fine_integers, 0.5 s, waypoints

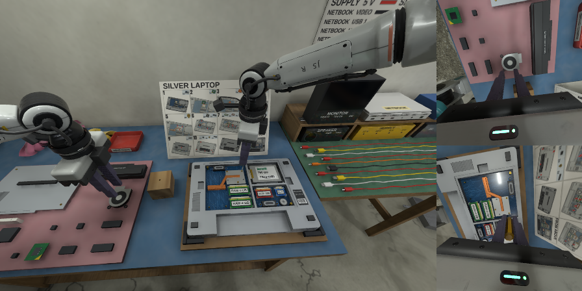R 496 -85 929, 0 0 -100, 97 -24 0, 17. L 395 307 913, 0 0 -100, 100 5 0, 26. Base. Head 0 45. Camera 151 0 1332, 71 0 -71, 0 -100 0
49556,-8528,92933,24689,19410,3,1695,39461,30656,91312,21602,22790,53,2606,0,0,0,-13,7851

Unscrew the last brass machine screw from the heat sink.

49427,-8488,92132,18780,25181,-30,0,39460,30649,91311,21601,22789,54,2556,-1,-4,-4,-23,7848
